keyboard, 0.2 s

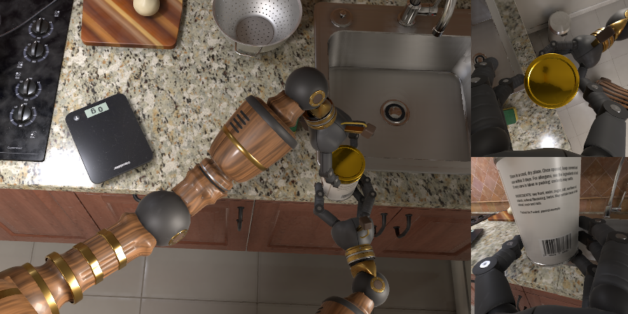R 260 1203 447, -22 0 98, 98 0 22, 73, tips 0 -45 144, 23 45 147, 0 46 147, -23 19 143. L 252 1088 461, 45 87 -22, -45 1 -89, 77, tips 0 52 145, 23 -78 145, 0 -43 146, -23 -78 145. Camera 1379, 2 92 39, 100 -2 0

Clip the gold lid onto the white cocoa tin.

R> z5 thumb 0 -3 0 index 0 3 0 middle 0 3 0 ring 0 3 0 L> a1 x15
